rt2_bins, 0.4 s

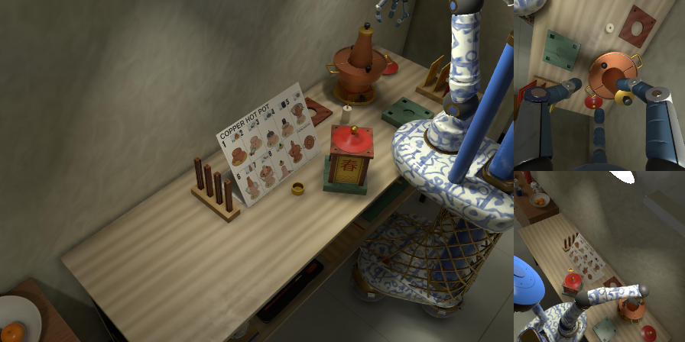R 465 -143 427, 5 9 -99, 99 -10 4, 59, tips 0 -38 147, 32 18 146, -33 19 147. Base. Camera -327 1377 1339, 48 -48 -73, -71 -70 0

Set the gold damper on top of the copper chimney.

1 128 128 128 128 128 128 148 128 128 128 128 128 128 128 128 128 128 128 128
